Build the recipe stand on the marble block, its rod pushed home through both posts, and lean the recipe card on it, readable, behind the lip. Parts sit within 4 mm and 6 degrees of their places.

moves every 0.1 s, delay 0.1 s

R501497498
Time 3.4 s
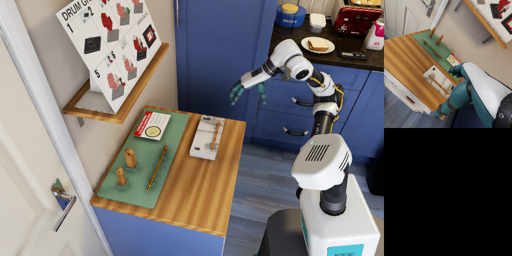C544 R552676470500600500400500503096t515488623i521606624m504606625r487607622l472604602e634682485

hold
Ri501500500r500489501l500498501
R500498499i502500500m501500500r500458494l502476507
Rm502500500r502436467l506446496
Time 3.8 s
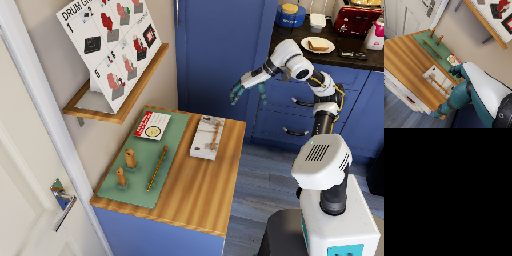C544 R552676469500600500400500503096t515488623i522605624m504606625r487600622l472603603e634681484

Rm502500500r503447447l507438468
Ri501500500r502475452l504461454
Rl501487464
Rl501500483
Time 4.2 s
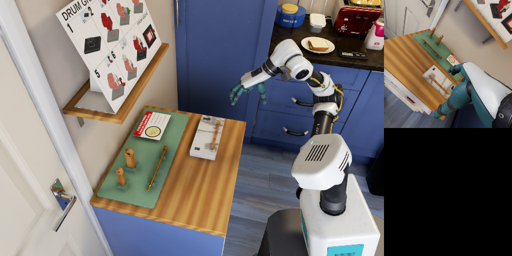C544 R552676470500600500400500503096t515488623i523605624m506606625r490540570l478538570e633682485

Rr500500498l501500495
R501496498l501500496
R501492498l500500498e498499503
R502488498e497496505
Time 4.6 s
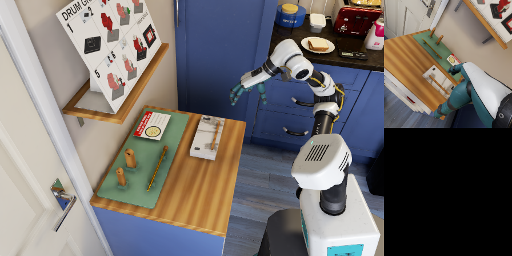C544 R552676470500600500400500502096t515488623i524605624m506606625r490540567l479539560e634681484

R502484498500500501500e497492506
R502481498e497488506
R501477498e500481505
R501474498e504473501
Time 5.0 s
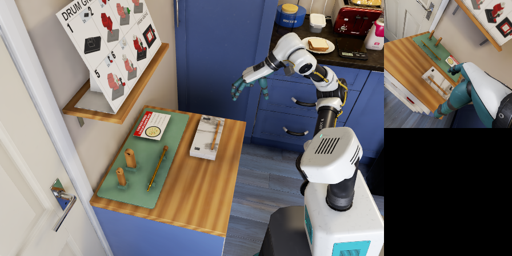C544 R553669470499600500400499502096t515488623i524605624m506606625r490540567l478539560e635676485

R501471498e510465494
R500473498e507469497
R500476498e501479504
R499477499e500481505
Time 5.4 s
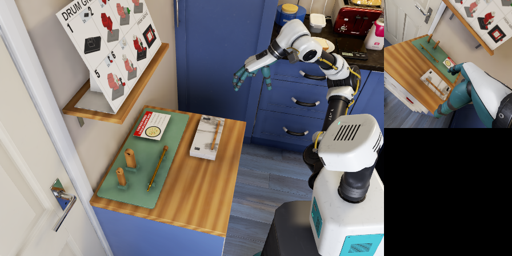C544 R553658469499600500400499502096t515488623i524605624m506606625r490540567l478539560e640660482

R499477499e501479504
R500477498e501479503
R499477497e502478502
R499478498e500480503
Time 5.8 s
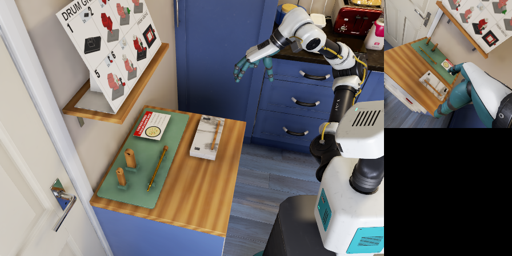C544 R553649470499600500400499502096t515488623i524605624m506606625r490540567l478539560e641649482

R499477498e501479502
R499476499e503476500
R499478499e500481503
R499479498e500481503
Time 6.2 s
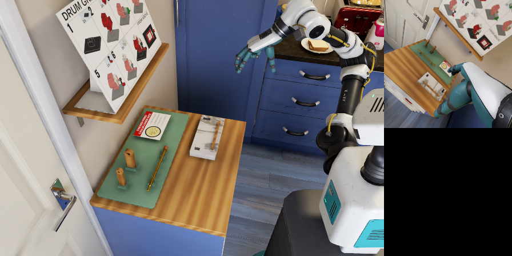C544 R553640470499600500400499502096t515488623i524605624m506606625r490540567l478539560e644637481

R498479498e501479501
R499479498e501479501
R499479498e501481502
R499480498e499484505
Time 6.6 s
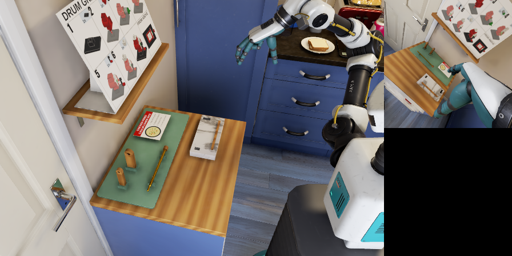C544 R553632470499600500400499502096t515488623i524605624m506606625r490540567l478539560e645626480

R498479498e499482504
R498479499e499481504
R498478499e500479502
R498479498e499482503
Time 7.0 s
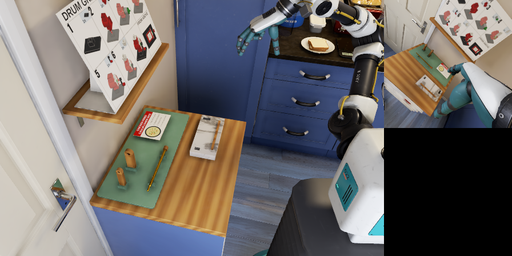C544 R553623470499600500400499502096t515488623i524605624m506606625r490540567l478539560e646616480

R498479498e499481503
R498479498e499481503
R498479498e499482503
R498480498e498484505
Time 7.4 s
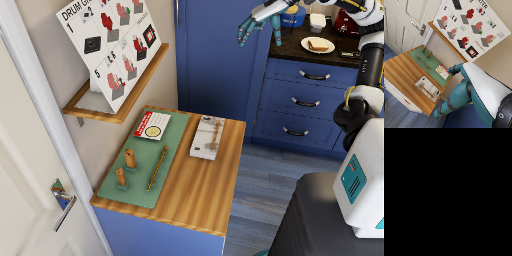C544 R553615470499600500400499502096t515488623i524605624m506606625r490540567l478539560e647606479

R498480498e498483504
R498480499e498483504
R498481499e497485505
R498482498e497486505
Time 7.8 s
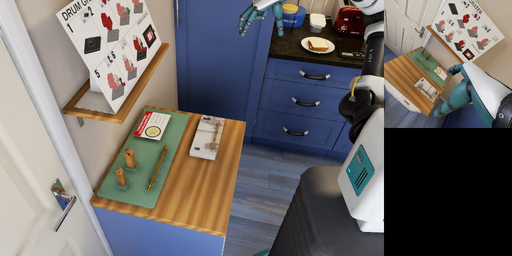C544 R553607470499600500400499502096t515488623i524605624m506606625r490540567l478539560e647597479

R498481498500500499500e498484503
R498482498e496488507
R498485498e492498514
R498489498e493502512
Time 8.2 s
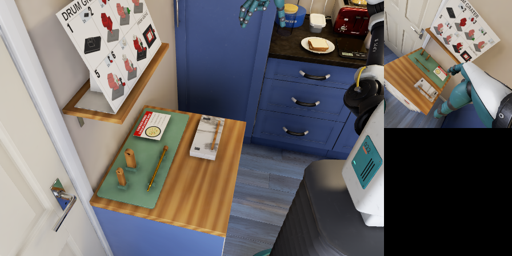C544 R553600469500600500400500502096t515488623i524605624m506606625r490540567l478539560e647589479

Re496501506
R498498498
hold
hold
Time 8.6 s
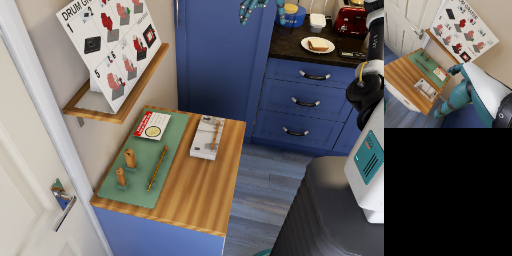C544 R552598470500600499400500502096t515488623i524605624m506606625r490540567l478539560e646588482

hold
hold
R498497499 B501497500
B505487500
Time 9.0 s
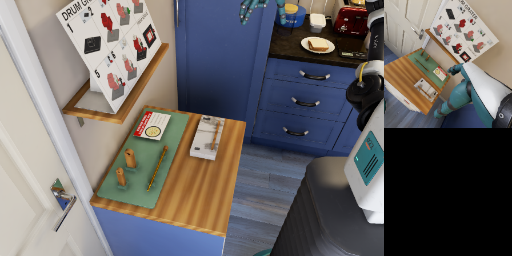C544 R553598469500600500400500502096t515488623i524605624m506606625r490540567l478539560e646588481

B511474499
R496500505500500500500 B515464499
B516461499
B513467500
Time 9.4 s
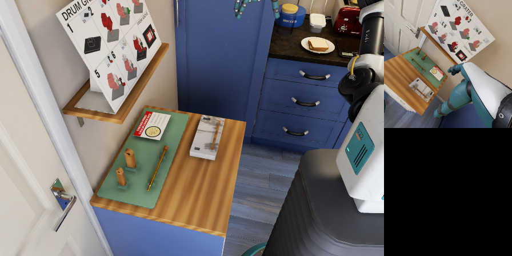C544 R548598481500600500400500503096t515488623i524605624m506606625r490540567l478539560e642588492

B508480500
hold
hold
hold
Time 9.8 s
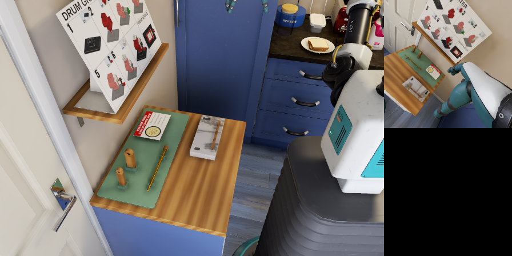C544 R544599492500600499400500503096t515488623i524605624m506606625r490540567l478539560e640586500

hold
R495500509
hold
hold
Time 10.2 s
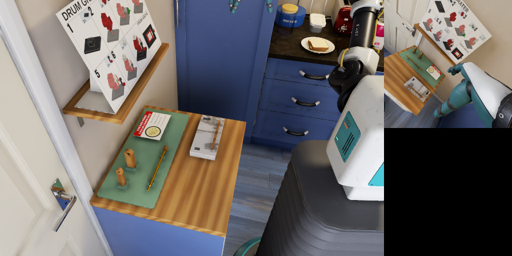C544 R546598489500600500400500503096t515488623i524605624m506606625r490540567l478539560e639588501

hold
hold
hold
hold
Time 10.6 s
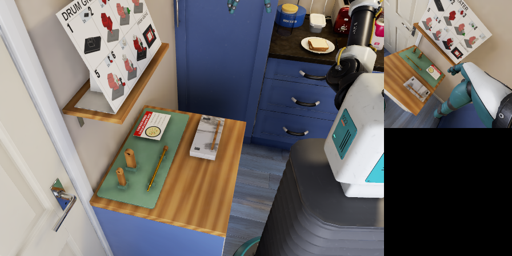C544 R545598489500600500400500503096t515488623i524605624m506606625r490540567l478539560e640587500

R496500501500499500500
R494502502500498500500
R493504501501496499500
R491506499502494499500
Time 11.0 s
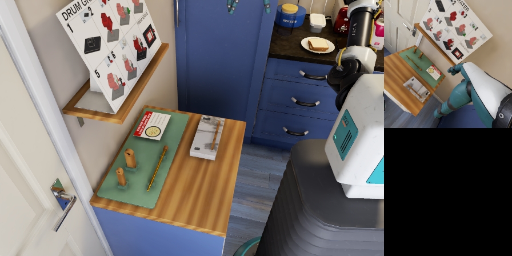C544 R545599490500600500400500501096t515488623i524605624m506606625r490540567l478539560e638589502

R489508497502492500500
R487511497502491500500
R485514499502489499500
R483517499503487499500
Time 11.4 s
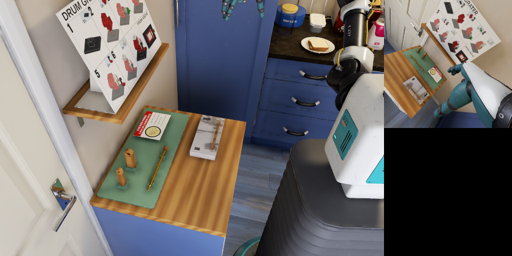C544 R541603489500600503400500490096t515488623i524605624m506606625r490540567l478539560e634593505

R481519499503486500500
R479522497503485501500
R478523496503484501500
R477526494503483501500
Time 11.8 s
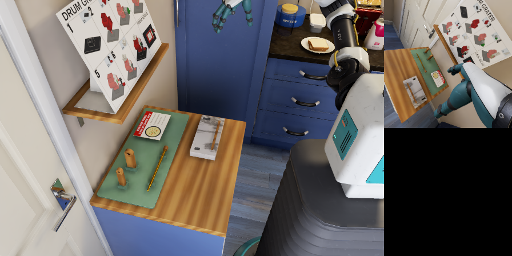C544 R533614490499600507406501467096t515488623i524605624m506606625r490540567l478539560e624602510

R476528492503482502500
R475530490503481503500e470539508
R475532489503481504500e469540505
R475533486503481504500e472543502
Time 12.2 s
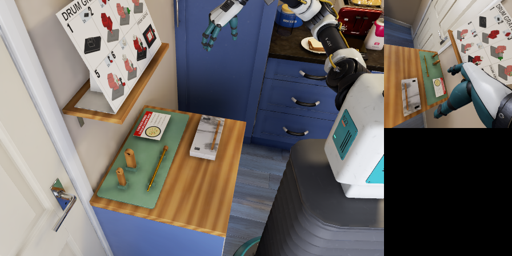C544 R523627487493599510418500442096t515488623i524605624m506606625r490540567l478539560e613615514

R476535484502480505500e472541498
R476536481502480506500e475542495
R477537479501481507500e477541492
R478537476501481507500e479544490
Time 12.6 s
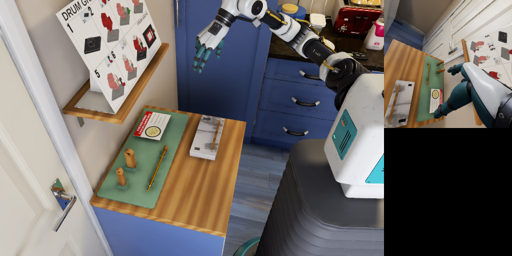C544 R512644480482598510439497421096t515488623i524605624m506606625r490540567l478539560e601635513

R480537474500482508500
R481537473499484507500
R483537474498487506500
R485537473497490505500
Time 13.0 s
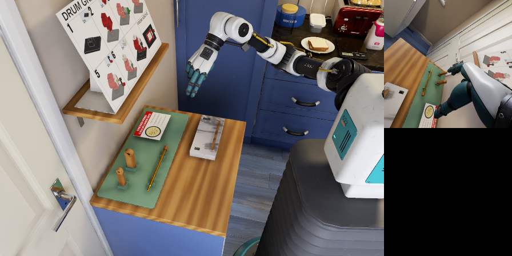C544 R503660469470595502462490408096t515488623i524605624m506606625r490540567l478539560e591654506

R488535473497492504500
R489534472496492503500
R491533470496492503500
R493531470497494503500
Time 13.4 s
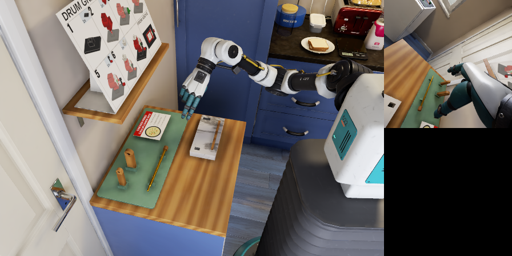C544 R498677457465594493475483405096t515488623i524605624m506606625r490540567l478539560e586672494

R495529470497495503500
R496526471496494503500
R498524472496495503500
R499521472497496503500
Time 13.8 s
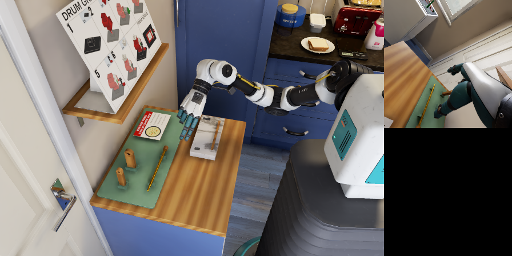C544 R495689444463591484485477404096t515488623i524605624m506606625r490540567l478539560e584686481

R500519473497496502500
R500516476498496502500
R500514478498497502500
R501511480498498502500
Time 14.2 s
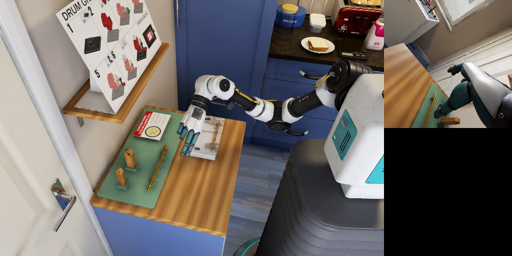C544 R495698433461589478491473404096t515488623i524605624m506606625r490540567l478539560e584694469

R502509484498498501500
R502506487499498501500
R501505490499499501500
R501502493
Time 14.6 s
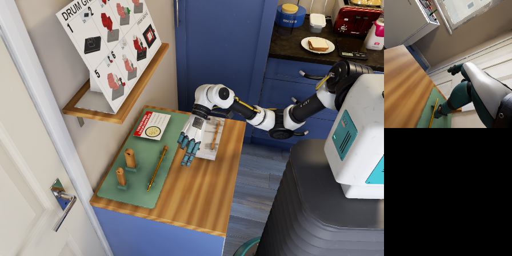C544 R495702427460588475494470405096t515488623i524605624m506606625r490540567l478539560e585698461

R501500496
hold
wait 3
R500498498
R501497498
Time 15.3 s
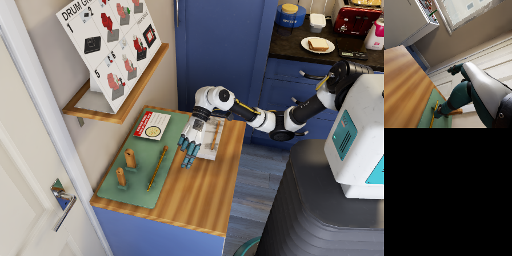C544 R495703426459588475494470405096t515488623i524605624m506606625r490540567l478539560e585699459

R501497498
hold
hold
R495500499501500501500t500510501i500486501m500489500
R489501498502501502500t500512501i500485501m500488500
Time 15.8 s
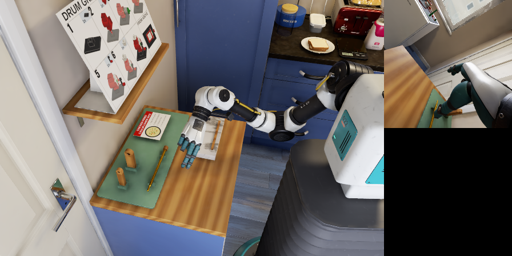C544 R495702426459588475494470405096t515488623i524605624m506606625r490540567l478539560e585699459

R479504497503502503500t500513501i500487500m500488500
R468506496505504505500t500512500i500489500m500488500
R460507495507505506500t500513500i500488500m500488500
R455508494508505507500t500512500i500489500m500488500
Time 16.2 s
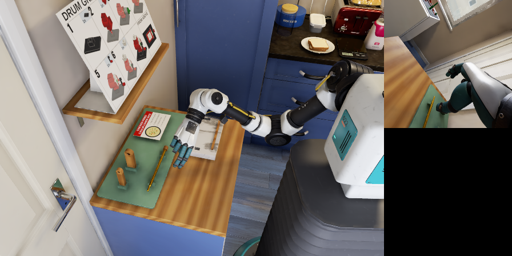C544 R486705425455587480492473404073t515502624i524589625m506592625r490540567l478539560e579698452

R454508493508506507500t500510500i500496500m500490500
R453507492509506507500t500504500i500497500m500495500
R454507492510506507500t500503500m500497500
R455506491511506507500t500502500i500497500m500498500r500501499
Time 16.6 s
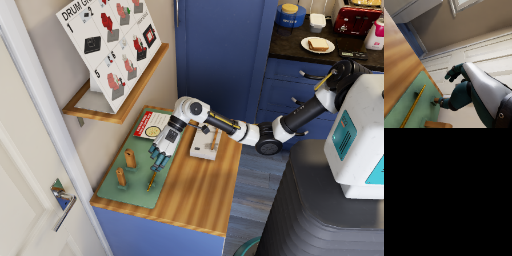C544 R469708423447584491488482402050t515514624i524579625m506580625r490540567l478539560e567694438

R459505491511506506500t501511498i500493499m500493498r500501498l501501498
R465504492509505506500t500504500i500498500m500497500r500500499l501500500
R475502494507504505500t500499500i500502500m500501500
R485500496505503504500r500500501l500500501
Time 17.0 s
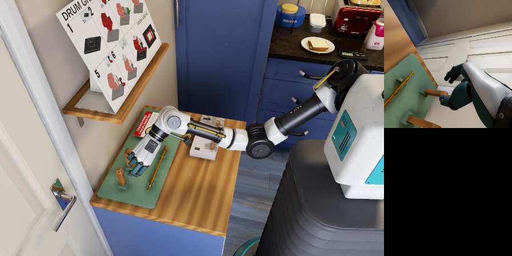C544 R447712420439579509480496402037t516522624i524573625m506574624r490540565l479539559e556686428

R494499497
Rt500498500
R501498499
hold
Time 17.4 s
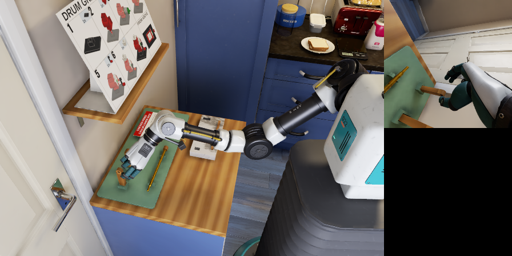C544 R443712419437576514478500402046t515517624i524577625m506577625r490540566l479539560e554684425

R500499499t500505500i500495500m500495500
R498501500
R496504501t500505500i500495500
R491510501500501500500t500504500i500495500m500495500
R487515502t500503500i500495500m500495500
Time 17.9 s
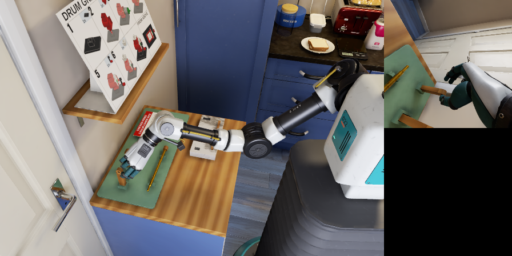C544 R442713419437576514478500402037t515521624i524573625m506573625r490540566l479539560e553683426

R485517503500501500500t500503500i500495500m500495500
R486515503t500504500i500495500m500495500
R490511502t500504500i500495500m500495500
R495506501t500504500i500495500m500495500
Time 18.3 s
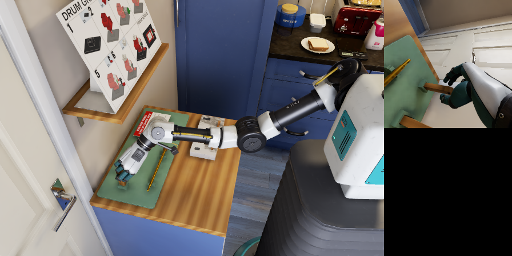C544 R435721421437576515476500403028t515524624i524567625m506567625r490540566l479539560e547676428

R499501500t500504500i500495500m500495500
Rt500504500i500495500m500495500
Rt500504500i500495500m500495500
Rt500504500i500495500m500495500
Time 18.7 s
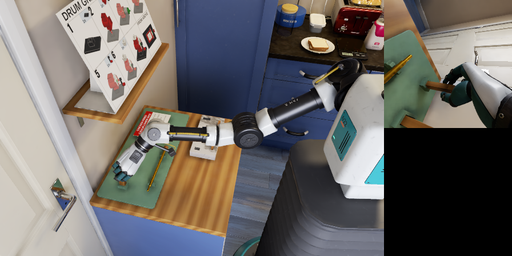C544 R434723421437576515476500403018t515528624i524561625m506562625r490540566l479539560e545673428

Rt499504500
Rt500503499i500498499m500499499
Rt501510497i499496498m500497498r500500498l500500498
Rt502517494i498492497m500493496r500500497l501500497
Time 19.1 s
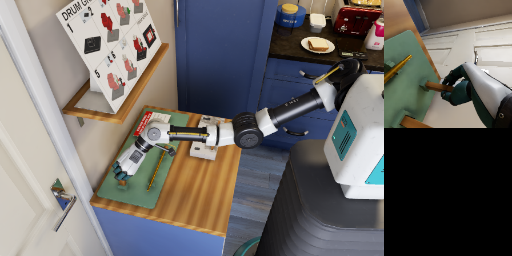C544 R434723421437576515476500403012t515531625i524557626m506557626r490540566l479539560e545673428

Rt502518494i498491497m500492496
Ri498490497m500491496r500500497l501501497
R501497499r500500497
R501492498l500500498
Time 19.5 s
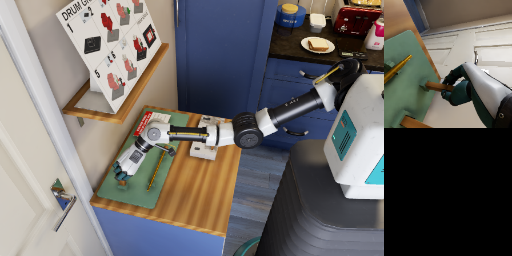C544 R434723421437576515476500403009t516533624i523557625m507557625r490540563l479539557e545673428

R502485500r500500497l500500498
R511479507498500502500
R522478516496500504500t501518494r500501497l500501498
R535484524495499505500
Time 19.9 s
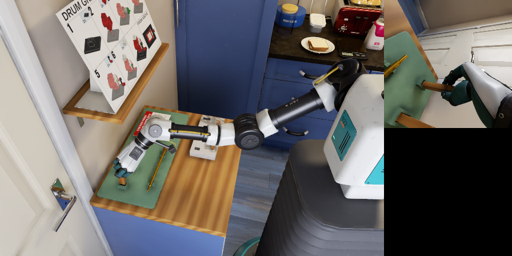C544 R435718422436576514476498403009t516533624i523557626m507557625r490540560l479540554e548677429

R542490528494498506500
R545494531494498507500t502518494r500501498l500501498
R545494532495499507500
R545494532496499506500
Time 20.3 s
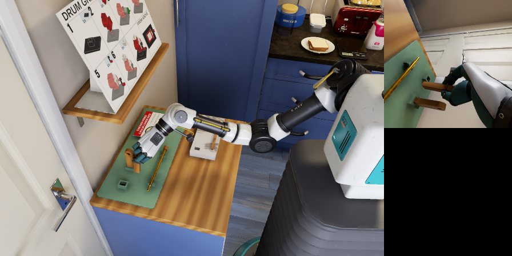C544 R451713434429571507479488403009t515533624i523557626m507557625r490541558l478541552e565692441

R546495532496499505500
R546496531496499505500r499502499
R547498530496499504500
R548499528497500503500
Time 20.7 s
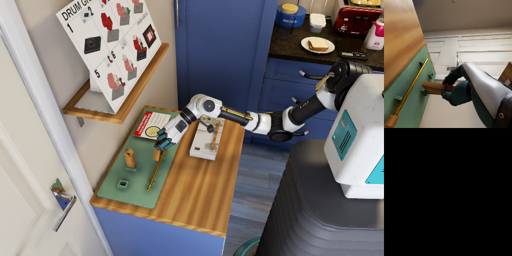C544 R471711449424565502481481404009t516533624i523557626m507557625r490542556l478542551e587698461

R548500525498500502500
R547500523
R545500521500500501500
R541500518501501499500
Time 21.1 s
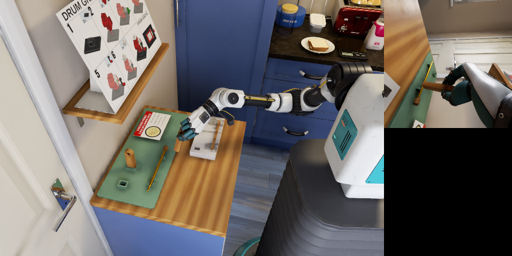C544 R491711461422562500482477404009t516533624i523557626m507557625r489543556l478542551e611687487

R536502514501503498500
R529504510501503498500
R516508505501501498500
R505510501
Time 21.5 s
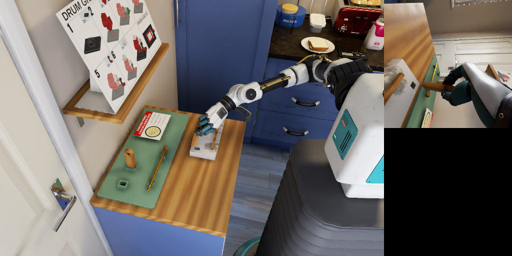C544 R508713468423564503479478405009t516533624i523557626m507557625r489543556l478542551e622660506

R500506498
R499501498
R499499498501500500500
hold
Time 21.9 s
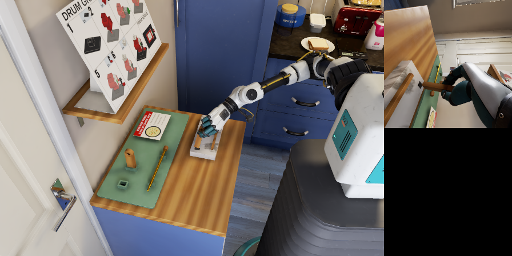C544 R509716468424565503478479405009t516533624i523557626m507557625r489543556l478542551e623660507

hold
hold
R499499498500500499500
R499499498500500498500
R498500497501500498500
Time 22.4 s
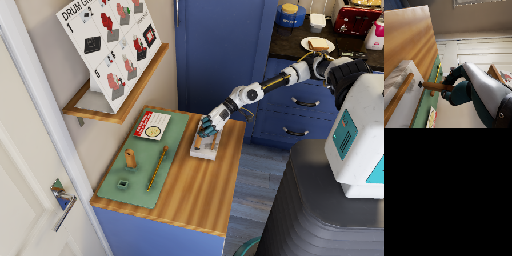C544 R509716469424565503478479405009t516533624i523557626m507557625r489543556l478542551e623660506

R498500497501500498500
R498501497
R499502498
R500503498
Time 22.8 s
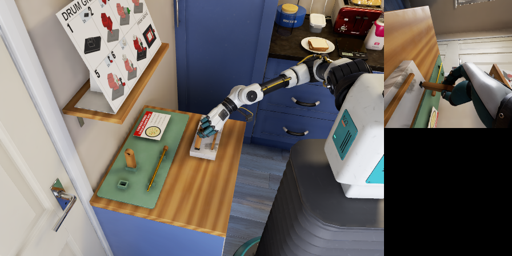C544 R509717468426567504478481404009t516533624i523557626m507557625r489543556l478542551e623664505

R500502498
R501501499
R502500500
R502499500
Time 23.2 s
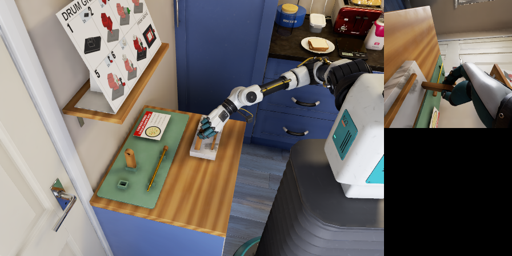C544 R509718468426567504478481404009t516533624i523557626m507557625r489543556l478542551e623665504

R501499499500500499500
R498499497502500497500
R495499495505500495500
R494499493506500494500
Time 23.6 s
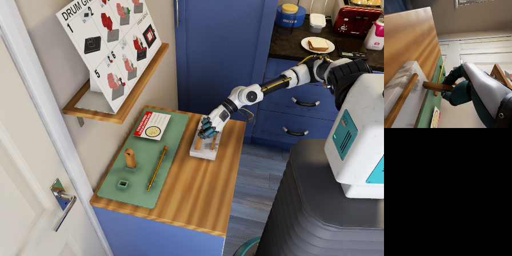C544 R510718469427568504478482404009t516533624i523557626m507557625r489543556l478542551e623664504

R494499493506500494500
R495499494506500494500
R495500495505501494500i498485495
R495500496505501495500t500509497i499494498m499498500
